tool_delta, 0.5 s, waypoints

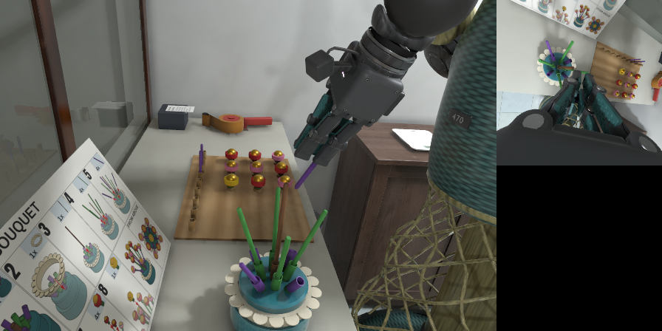R 108 197 457, -32 90 30, 2 -31 95, 7. Base. Camera 1324, 3 45 89, 100 -6 0

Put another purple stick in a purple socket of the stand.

R445403542495505500493 B500500500
